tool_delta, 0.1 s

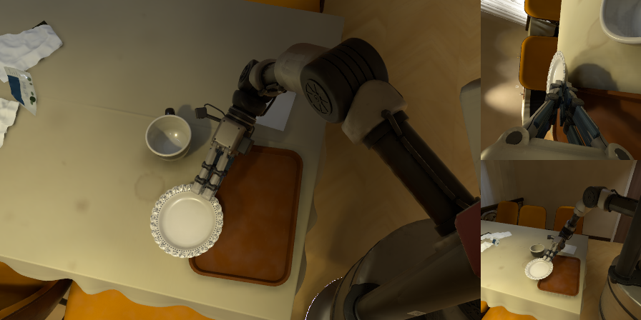R -97 973 348, -47 42 -78, 22 91 36, 4. Camera 1813, -2 92 39, 100 2 0

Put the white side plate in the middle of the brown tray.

R467518466500496498496
